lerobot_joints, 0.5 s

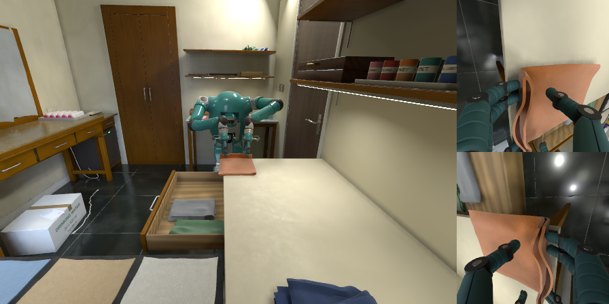R joints 85 29 -41 80 40 -88 -129, 666 -40 838, 46 8 -88, -89 -1 -46, 41, tips 0 -29 146, 12 28 146, -12 29 146. L joints 114 51 -95 87 73 -56 -111, 666 105 835, 46 -7 -88, 89 0 46, 41, tips 0 29 146, 12 -28 146, -12 -29 146. Torso joints 398. Base. Camera 1946 -60 1347, -93 3 -36, 3 100 1
{"right_j1.pos": 85.3, "right_j2.pos": 29.0, "right_j3.pos": -41.5, "right_j4.pos": 80.3, "right_j5.pos": 40.1, "right_j6.pos": -87.6, "right_j7.pos": -128.7, "right_grip.pos": 32, "right_thumb_x.pos": 0.0, "right_thumb_y.pos": -29.1, "right_thumb_z.pos": 145.5, "right_index_x.pos": 11.5, "right_index_y.pos": 27.9, "right_index_z.pos": 146.4, "right_middle_x.pos": -11.5, "right_middle_y.pos": 29.1, "right_middle_z.pos": 146.1, "left_j1.pos": 113.7, "left_j2.pos": 50.7, "left_j3.pos": -94.8, "left_j4.pos": 86.6, "left_j5.pos": 72.5, "left_j6.pos": -55.8, "left_j7.pos": -110.7, "left_grip.pos": 32, "left_thumb_x.pos": 0.0, "left_thumb_y.pos": 29.5, "left_thumb_z.pos": 145.5, "left_index_x.pos": 11.5, "left_index_y.pos": -28.2, "left_index_z.pos": 146.1, "left_middle_x.pos": -11.5, "left_middle_y.pos": -28.7, "left_middle_z.pos": 146.2, "t1.pos": 398.0, "forward.pos": 0.0, "left.pos": 0.0, "turn_left.pos": 0.0}

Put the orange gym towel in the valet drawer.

{"right_j1.pos": 84.4, "right_j2.pos": 29.3, "right_j3.pos": -41.7, "right_j4.pos": 82.1, "right_j5.pos": 39.7, "right_j6.pos": -88.1, "right_j7.pos": -127.6, "right_grip.pos": 19, "right_thumb_x.pos": 0.0, "right_thumb_y.pos": -19.6, "right_thumb_z.pos": 145.5, "right_index_x.pos": 11.5, "right_index_y.pos": 19.7, "right_index_z.pos": 146.4, "right_middle_x.pos": -11.5, "right_middle_y.pos": 21.6, "right_middle_z.pos": 146.0, "left_j1.pos": 113.4, "left_j2.pos": 51.2, "left_j3.pos": -95.0, "left_j4.pos": 88.5, "left_j5.pos": 71.3, "left_j6.pos": -55.9, "left_j7.pos": -108.9, "left_grip.pos": 20, "left_thumb_x.pos": 0.0, "left_thumb_y.pos": 20.0, "left_thumb_z.pos": 145.5, "left_index_x.pos": 11.5, "left_index_y.pos": -20.8, "left_index_z.pos": 146.0, "left_middle_x.pos": -11.5, "left_middle_y.pos": -21.4, "left_middle_z.pos": 146.2, "t1.pos": 398.0, "forward.pos": 0.2, "left.pos": 0.0, "turn_left.pos": 0.0}
